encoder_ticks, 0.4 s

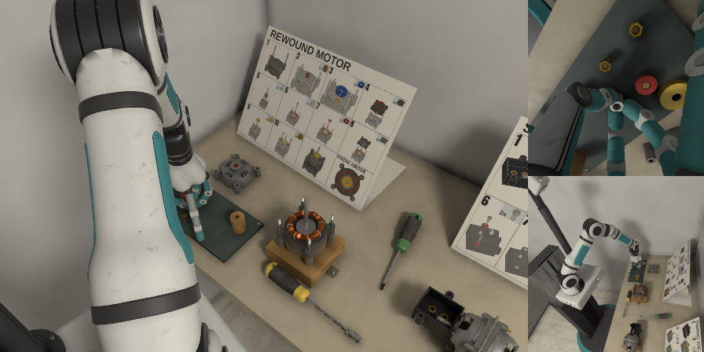R joints -63 46 99 0 35 66, 312 486 28, 0 0 -100, 100 -6 0, 10, tips 0 -12 146, 104 -34 137, 9 11 146, -7 10 146, -103 -34 138. Torso joints 688. Base. Camera 70 -178 817, 39 57 -73, 79 -61 -6
1336,2574,3174,2048,2442,2798,10,0,-12,146,104,-34,137,9,11,146,-7,10,146,-103,-34,138,688,0,0,2048

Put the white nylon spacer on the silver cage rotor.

1338,2551,3182,2048,2457,2796,0,0,-2,141,99,-32,140,3,5,141,-1,3,141,-94,-31,143,688,0,0,2048
